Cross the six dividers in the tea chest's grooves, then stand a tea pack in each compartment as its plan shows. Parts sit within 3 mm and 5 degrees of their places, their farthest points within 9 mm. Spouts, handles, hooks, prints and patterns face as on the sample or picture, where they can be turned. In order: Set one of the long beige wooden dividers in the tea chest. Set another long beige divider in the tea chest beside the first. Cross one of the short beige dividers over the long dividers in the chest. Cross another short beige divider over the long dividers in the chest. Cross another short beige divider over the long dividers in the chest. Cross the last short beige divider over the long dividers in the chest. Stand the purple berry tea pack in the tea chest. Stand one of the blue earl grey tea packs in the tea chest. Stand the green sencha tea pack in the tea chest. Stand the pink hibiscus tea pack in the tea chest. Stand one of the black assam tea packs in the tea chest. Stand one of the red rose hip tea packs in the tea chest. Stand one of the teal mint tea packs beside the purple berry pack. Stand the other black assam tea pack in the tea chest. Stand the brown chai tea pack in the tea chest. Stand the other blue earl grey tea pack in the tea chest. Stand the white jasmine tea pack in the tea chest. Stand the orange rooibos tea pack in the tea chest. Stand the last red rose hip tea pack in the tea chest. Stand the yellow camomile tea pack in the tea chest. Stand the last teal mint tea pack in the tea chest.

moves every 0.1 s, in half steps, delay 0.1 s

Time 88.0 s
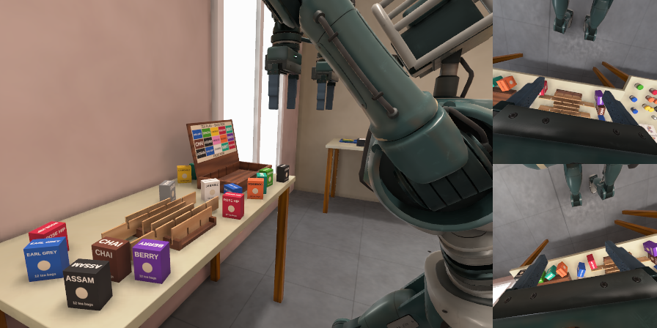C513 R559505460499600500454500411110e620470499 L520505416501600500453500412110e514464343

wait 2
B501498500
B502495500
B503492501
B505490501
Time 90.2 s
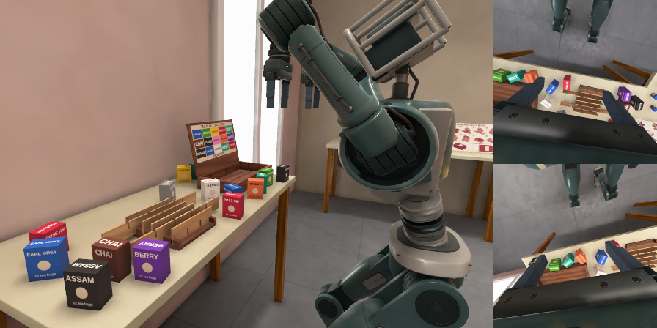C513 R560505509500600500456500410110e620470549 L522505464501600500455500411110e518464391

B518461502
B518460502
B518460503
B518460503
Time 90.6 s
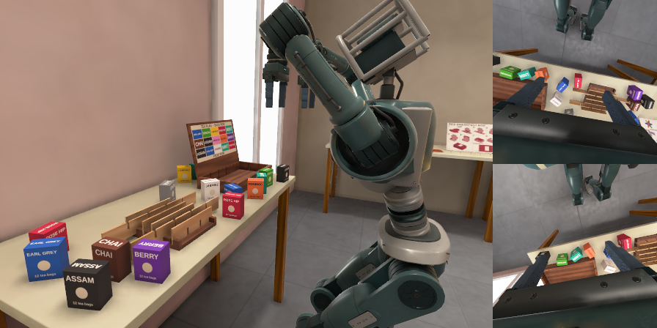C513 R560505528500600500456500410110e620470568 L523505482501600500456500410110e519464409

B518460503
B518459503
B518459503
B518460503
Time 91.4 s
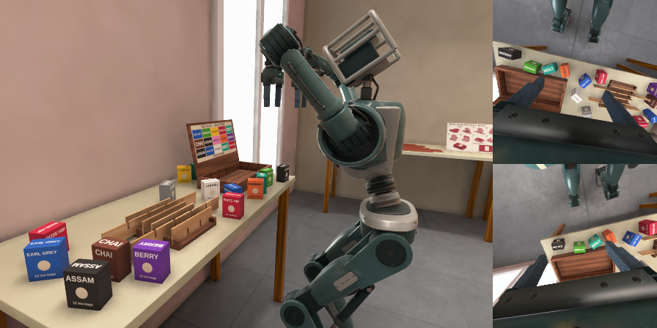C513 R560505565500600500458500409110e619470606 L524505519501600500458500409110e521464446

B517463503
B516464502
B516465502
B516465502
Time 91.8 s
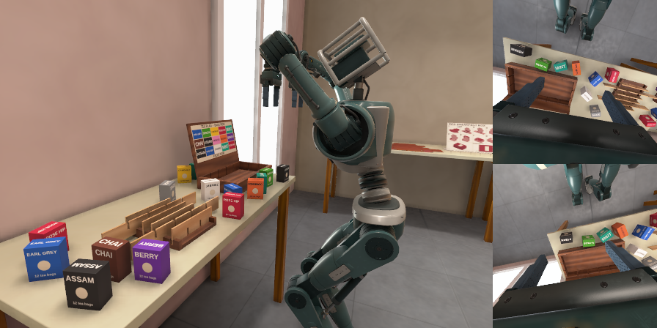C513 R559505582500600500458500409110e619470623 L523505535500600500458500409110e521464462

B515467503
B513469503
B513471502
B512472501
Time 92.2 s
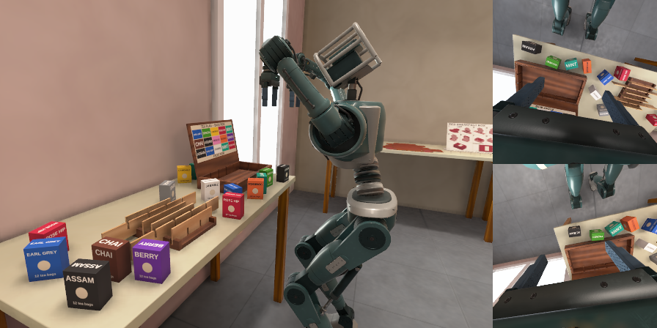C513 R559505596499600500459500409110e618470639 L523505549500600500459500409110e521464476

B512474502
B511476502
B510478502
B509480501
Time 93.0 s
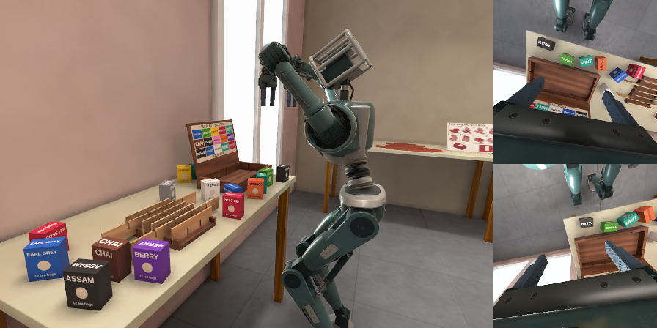C513 R558505615500600500460500408110e617470658 L523505568501600500460500409110e522464495

B503491501
B503494500
B502496500
hold
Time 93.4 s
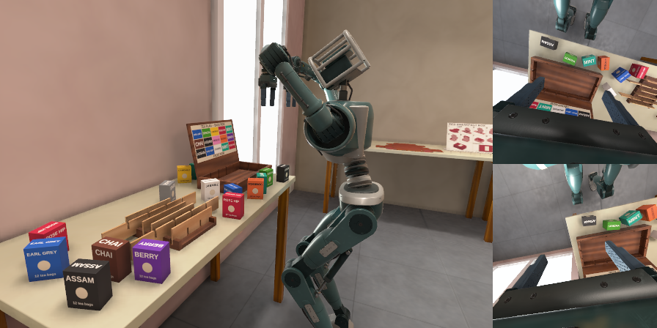C513 R558505618500600500460500408110e617470661 L523505571501600500460500408110e522464498

hold
hold
hold
hold
hold
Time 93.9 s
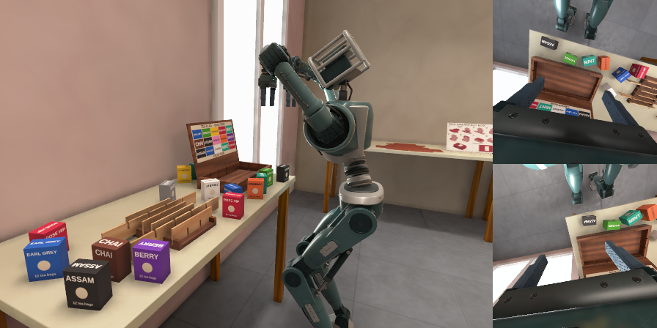C513 R558505618500600500460500408110e617470661 L523505571501600500460500408110e522464498

B501501501
B507505507
B516511515
B520513519
B515510514
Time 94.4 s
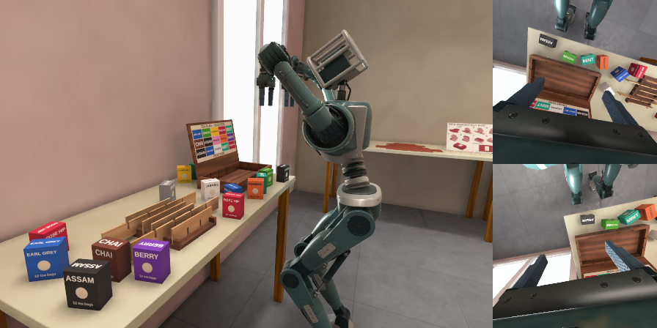C513 R551505616499600500463500407110e606470660 L518504568500600500462500407110e517464494

hold
hold
hold
hold
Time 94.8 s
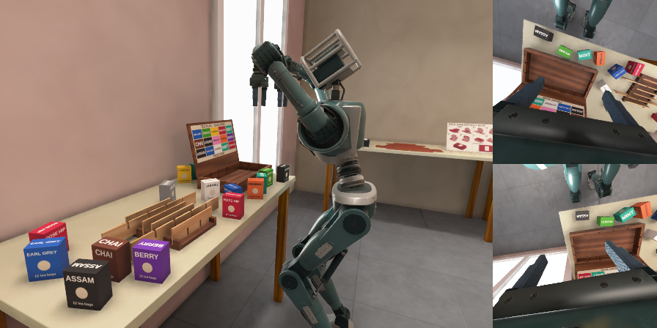C513 R547504614499600500464500407110e603470660 L514504566500600500464500407110e516464493

hold
hold
hold
hold
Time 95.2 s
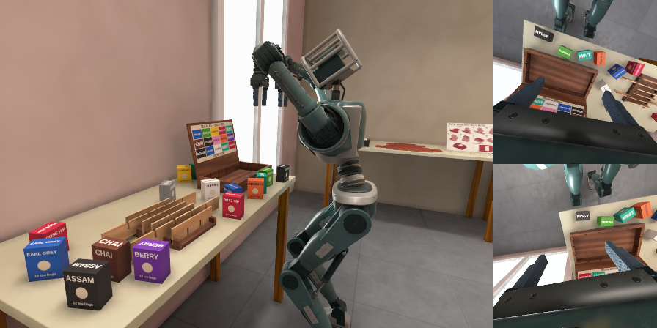C513 R547505614500600500464500407110e603470660 L514505566501600500464500407110e516464493

hold
L483492487500484500460
L465484474500468500460
L453486467500462500460
L451492466500462500460
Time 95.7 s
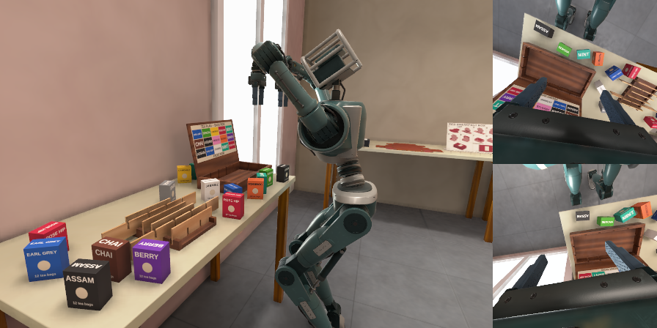C513 R547505614500600500464500407110e603470660 L509503562501600500478500402093e516464489

L451494466500460500460
L452496464500460500460e505500476
L452498464500462500460e506500479
L452498464499462502460e502502479
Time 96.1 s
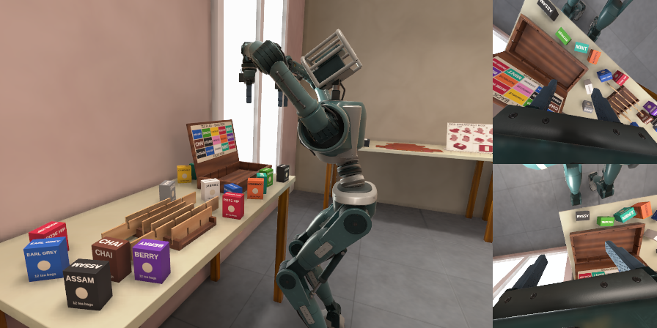C513 R547505614500600500464500407110e603470660 L499502555501600500507500400057e516464484

L452498464499462502500e498504482
L451500466500460500500e499504485
L451500466500460500500
L452500464500462500500
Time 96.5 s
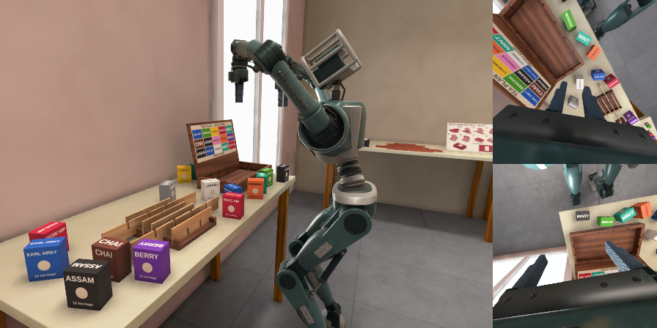C513 R547505614499600500464500407110e603470660 L488502547501600500536500407022e516466481

L452500462499462502500
L452500462499462502500
L453498461500462500500
L456500459500462500500
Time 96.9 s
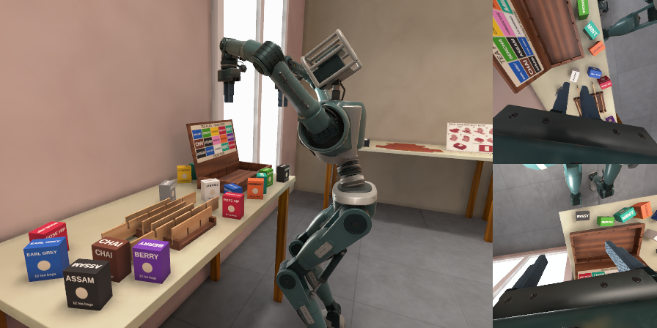C513 R547505614499600500464500407110e603470660 L478502539500600500561500421022e515467478

L458500458500460500500e504500489
L465500459500464500500
L478498474499478502500
hold
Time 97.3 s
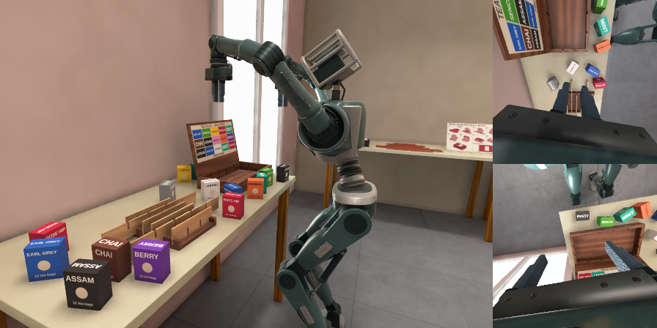C513 R547505614499600500464500407110e603470660 L469502531501600500580499440022e515467476

hold
L500500500500500500500
L497500497500498500500
L484500479500484500500
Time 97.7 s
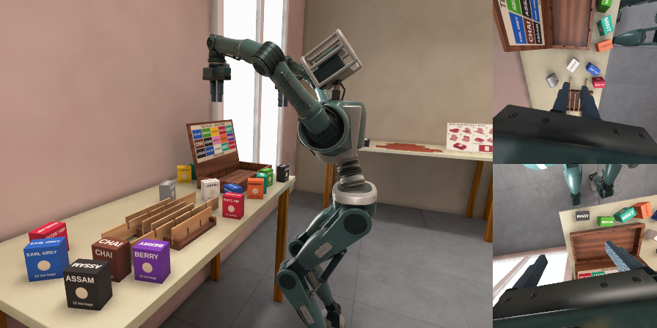C513 R547505614500600500464500407110e603470660 L469502530500600500581500441022e515467476

L472500461500468500500
L467500451500462500500
L468500449500462500500
L471500448500462500500
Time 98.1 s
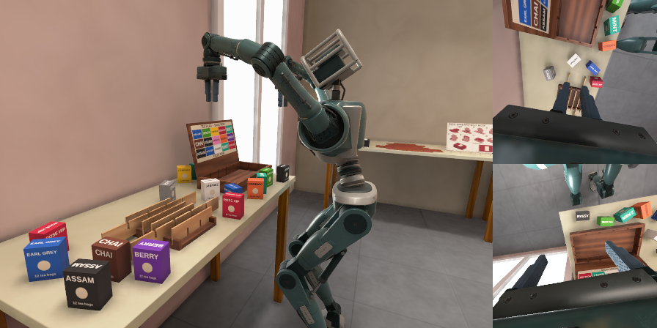C513 R547505614500600500464500407110e603470660 L463502522501600500592499461022e515469473

L473500447500462500500
L477498444500460500500e506502483
L479498443500460500500e508500484
L481498443500462500500e506508479
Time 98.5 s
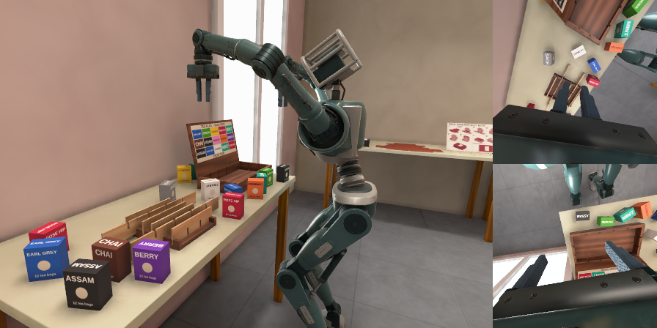C513 R547505614500600500464500407110e603470660 L457502511501600500599499489022e516470470

L484500442499462502500e499516474
L486500441499462502500
L489500440500460500500
L491500441500460500500
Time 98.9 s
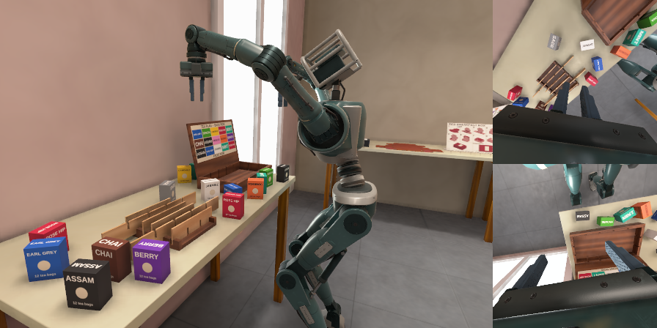C513 R547505614500600500464500407110e603470660 L454502498500600500598500518022e516472464

L493500441500462500500
L495500440500462500500e502516473
L498500439500460500500
L498502439500462500500
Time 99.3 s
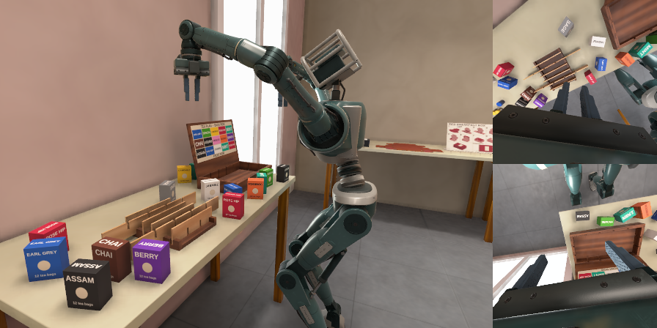C513 R547505614499600500464500407110e603470660 L452502485500600500589500546022e517475459

L499504442500462500500
L499510442500462500500e504520474
L498518444500462500500e503524471
L497530447500460500500
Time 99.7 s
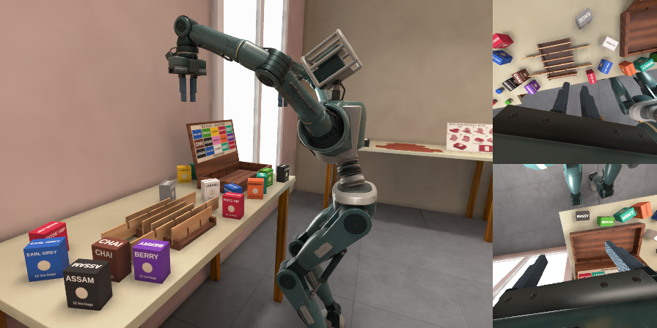C513 R547505614500600500464500407110e603470660 L452503473500600500572499569022e518479453

L498536454500462500500
L499542459500462500500e506532468
L498546465500462500500e503536469
L497550469500462500500
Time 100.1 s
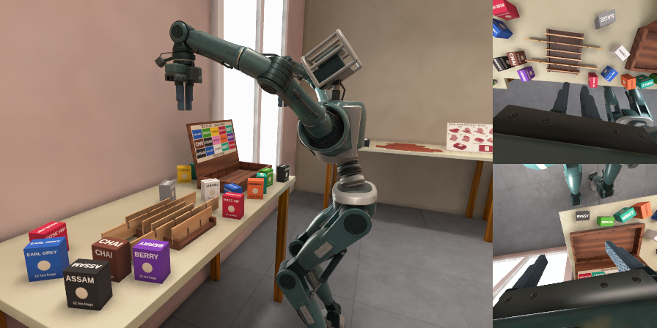C513 R547505614500600500464500407110e603470660 L452512463500600500549499587022e519485446

L498552471500462500500
L501554475500460500500e504536472
L499556480500462500500e504538474
L498556482500462500500
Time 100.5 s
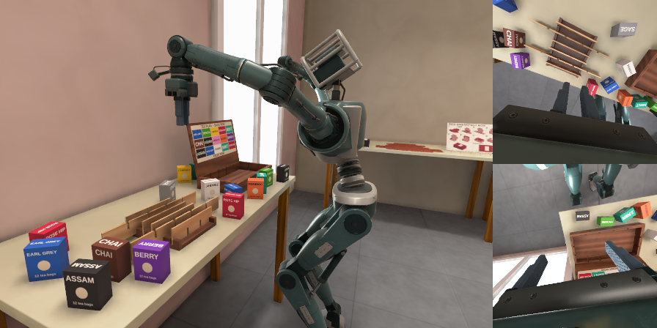C513 R547505614500600500464500407110e603470660 L451523457500600500522500598022e521493440

L500558483500460500500
L499558485500460500500e505536481
L499558487500462500500e502536484
L498560489500462500500
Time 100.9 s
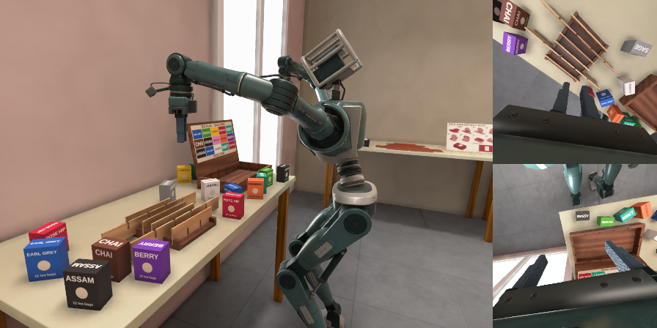C513 R547505614500600500464500407110e603470660 L451535454500600500493500600022e522500436

L499560491500462500500
L500560494500460500500
L500560494502460501500e502532488
L498558493502462501500
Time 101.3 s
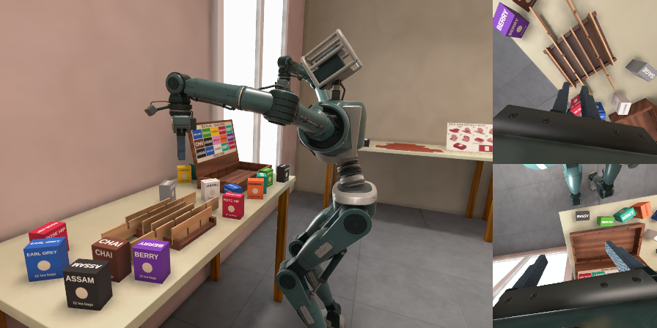C513 R547505614500600500464500407110e603470660 L451548452500600499464501593022e523506434

L498560493500462500500
L500560496500462500500
L499560497500462500500
L499560497502460501500
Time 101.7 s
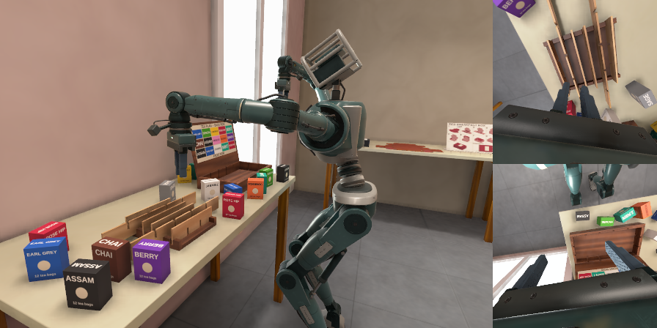C513 R547505614500600500464500407110e603470660 L451561451500600500439500579022e523510432

L501560498502460501500e502524494
L500560500500462500500e499524497
L498558499500464500500
L498554499500468500500
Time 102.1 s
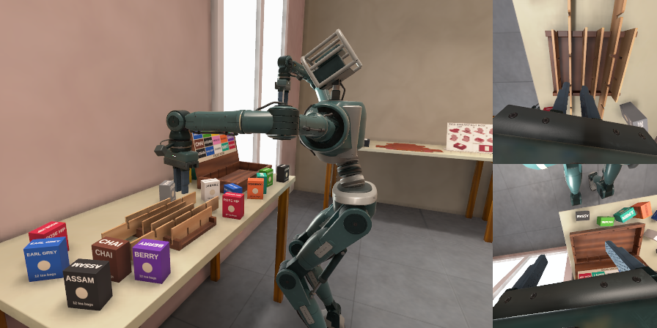C513 R547505614499600500464500407110e603470660 L451574450500600500419500558022e523515432

L500548500500476500500
L500530500500488500500
L500512500
hold
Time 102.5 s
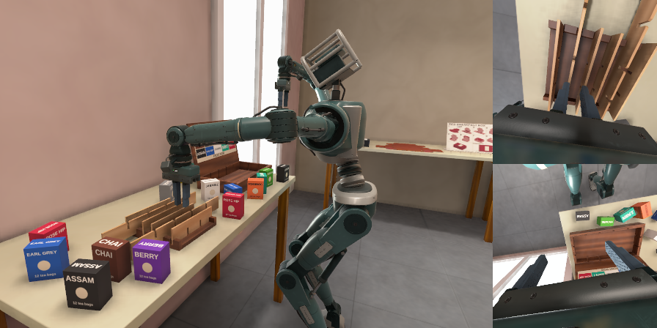C513 R547505614500600500464500407110e603470660 L451583450500600500411501546022e522516432

hold
L504506500500500500500
L511512498
L514514497500498500500
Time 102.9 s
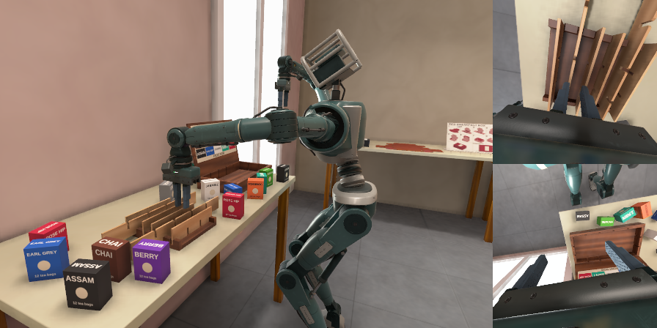C513 R547505614500600500464500407110e603470660 L452584450500600500411501546022e523516432

L511514498
L509516499
L504520500
L503528499
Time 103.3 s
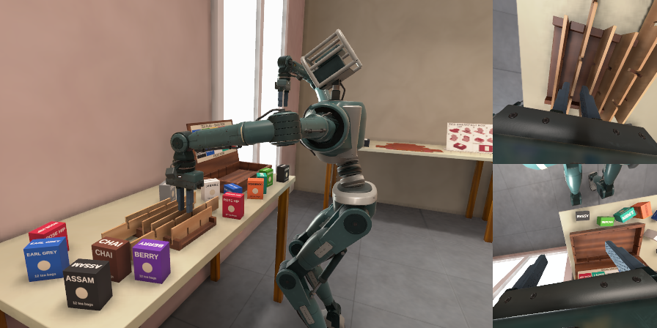C513 R547505614500600500464500407110e603470660 L454587449500600500411500545022e525518431

L500536500
L499532502
L500522500
L500512500
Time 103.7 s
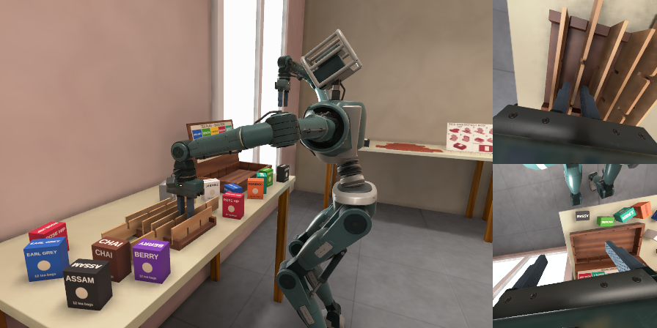C513 R547505614500600500464500407110e603470660 L454594449500600500411500545022e524518431

hold
hold
L500498500500500500478
hold
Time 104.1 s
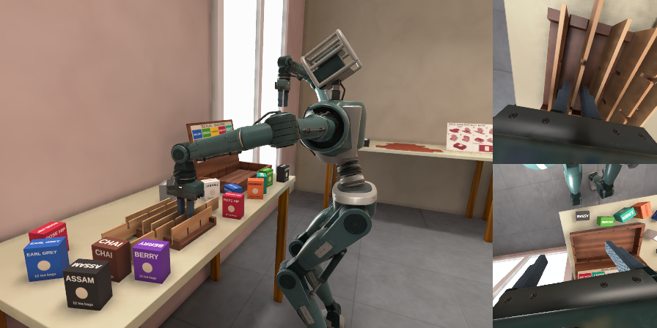C513 R547505614500600500464500407110e603470660 L454594450500600500411500545017e523518431

L500500500
hold
hold
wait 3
L500486500
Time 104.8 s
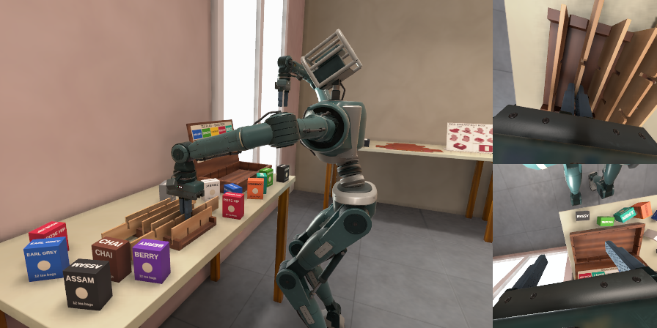C513 R547505614500600500464500407110e603470660 L454594450500600500411500545004e523518431

L500468500
L501444503
L503426510
L506412528
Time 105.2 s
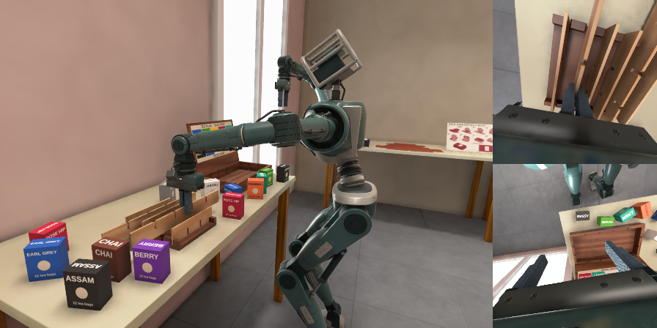C513 R547505614500600500464500407110e603470660 L455584450500600500411500545004e525518430

L510412551
L516430577
L518450597501498498500
L519472606
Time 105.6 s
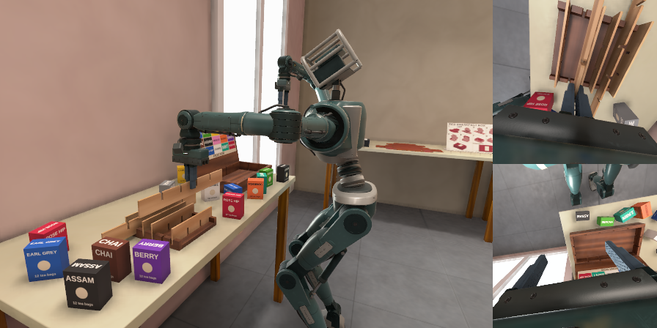C513 R547505614500600500464500407110e603470660 L458568466500600499410500544004e524514432

L519486608
L520496610
L522500611
L522500611503500499500e462476539
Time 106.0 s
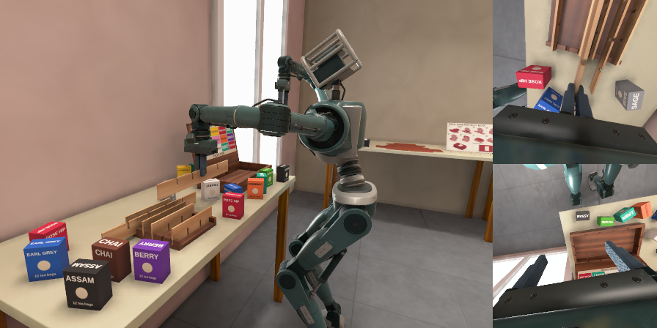C513 R547505614500600500464500407110e603470660 L462567489500600499410501544004e516511438

L522500609e458472548
L520500609
L522500611
L522500611
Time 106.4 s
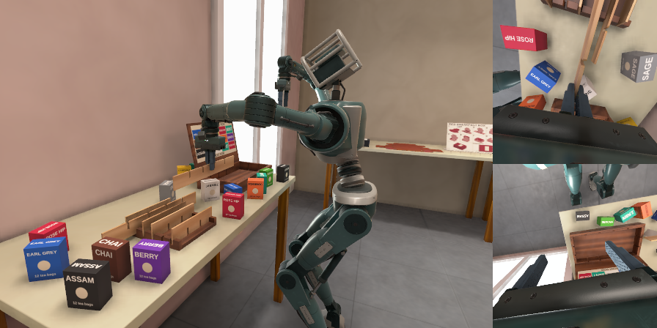C513 R547505614500600500464500407110e603470660 L467567513501600500410501544004e506506450

L522500611
L520500610e461480579
L520500610503500499500e466480583
L520498610
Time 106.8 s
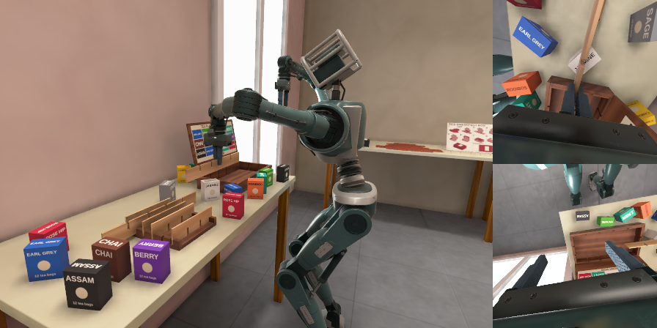C513 R547505614500600500464500407110e603470660 L472567537501600500410501544004e498502468

L520498609
L520500609
L522500609
L520500609502500501500
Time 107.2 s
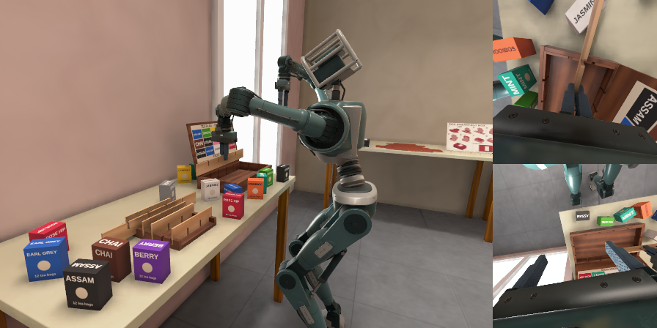C513 R547505614500600500464500407110e603470660 L476566561501600501410501544004e493501489

L520500609
L522502611
L522506611
L521516607
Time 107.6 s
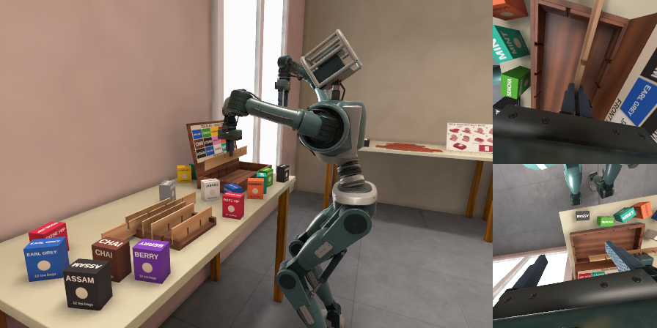C513 R547505614500600500464500407110e603470660 L481567584501600501410501544004e494502511

L518524599
L512534573503500499500
L508538546
L501530520
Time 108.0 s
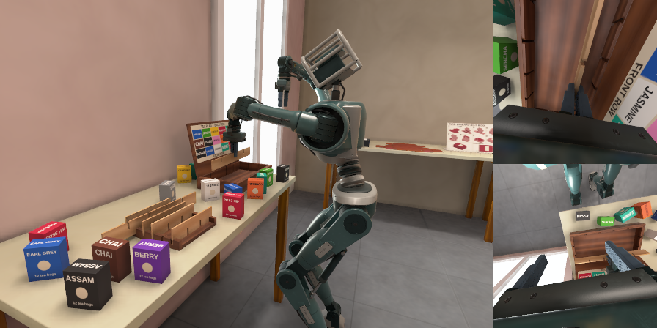C513 R547505614500600500464500407110e603470660 L484574601502600502410501544004e499508527

L500520506
hold
L500504500
L498502499
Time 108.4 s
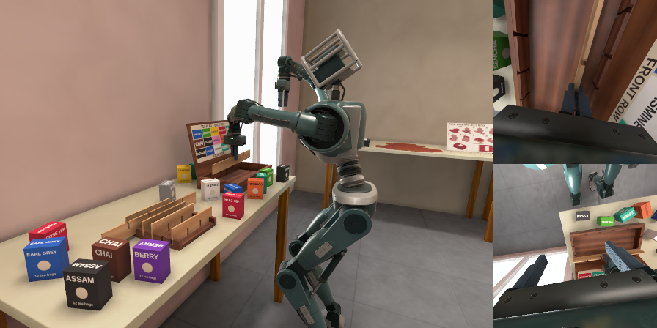C513 R547505614500600500464500407110e603470660 L484577602502600502410501544004e499510528

hold
hold
hold
L500508489502498501500
L496518481
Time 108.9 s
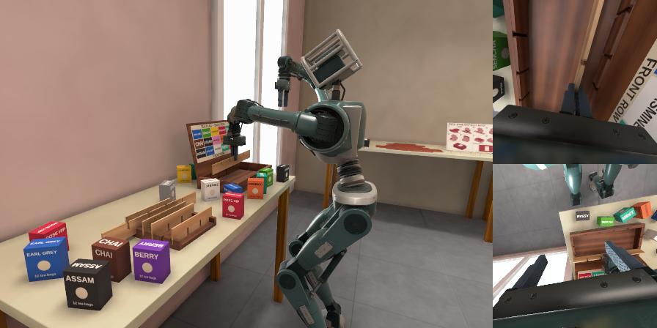C513 R547505614500600500464500407110e603470660 L484577601502600502410501544004e498510527

L497522486
L500520494
L500514496
L498510495
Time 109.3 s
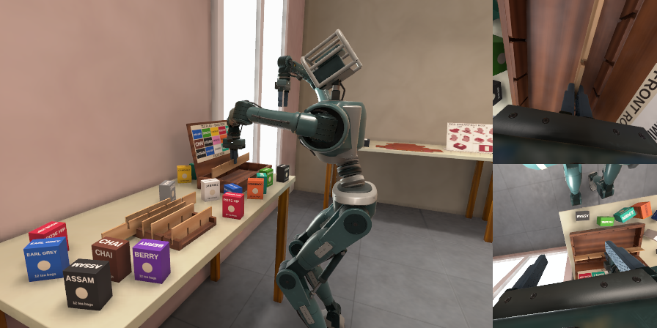C513 R547505614500600500464500407110e603470660 L484581599501600503410500543004e497511525

L497510497
L498512499500498500500
L498514499499498502500
L498518499500500500500
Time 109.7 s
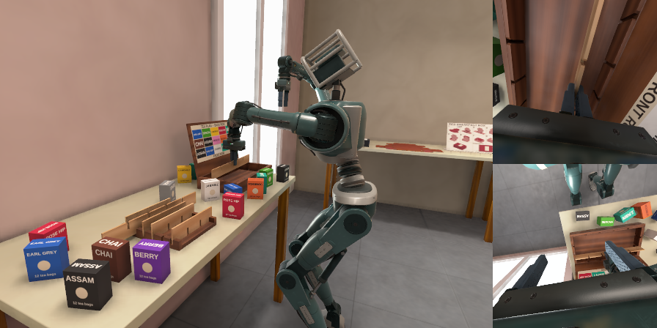C513 R547505614499600500464500407110e603470660 L484583598500600501410500543004e498512527

L500524500498500499500
L500530500
L500534500500500500500
L498532499
